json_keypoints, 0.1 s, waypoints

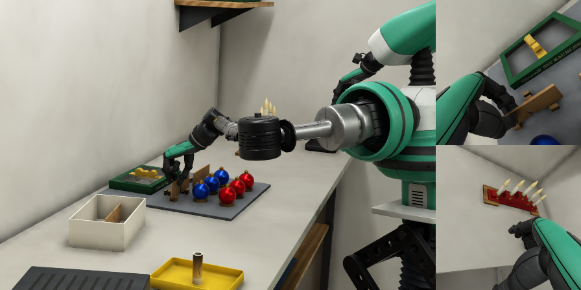R 471 -239 236, 0 0 -100, 100 0 0, 96, tips 15 -12 123, 21 106 124, 4 106 125, -13 107 122, -28 104 102. L 535 418 65, 7 3 -100, -86 -50 -8, 0, tips 15 -38 124, 23 -53 125, 7 -52 126, -10 -40 60, -21 -40 55. Base. Camera -927 1533 609, 74 -64 -23, -65 -76 4
{"right": {"points": [470.9, -238.7, 356.4, 412.8, -238.7, 236.4, 528.8, -238.7, 236.3], "thumb": [15.0, -12.0, 123.1], "index": [21.1, 105.6, 124.2], "middle": [4.0, 106.3, 125.3], "ring": [-12.5, 106.7, 121.6], "little": [-28.1, 104.3, 102.2]}, "left": {"points": [526.8, 413.9, 184.7, 526.2, 413.1, 64.3, 543.5, 423.1, 65.8], "thumb": [15.1, -38.2, 123.8], "index": [23.2, -52.7, 124.6], "middle": [7.0, -52.5, 125.5], "ring": [-9.7, -40.0, 60.2], "little": [-21.0, -39.7, 54.7]}, "base": [0.0, 0.0, 0.000]}

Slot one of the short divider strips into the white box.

{"right": {"points": [470.6, -238.9, 356.4, 412.6, -238.8, 236.5, 528.6, -238.8, 236.4], "thumb": [14.9, -12.0, 123.1]}, "left": {"points": [526.7, 418.3, 224.6, 524.5, 417.7, 104.2, 541.8, 427.7, 105.5], "thumb": [16.9, -51.2, 119.2], "index": [22.3, -48.7, 123.1], "middle": [5.9, -45.0, 122.1], "ring": [-9.7, -40.0, 58.9], "little": [-20.8, -39.9, 53.3]}}
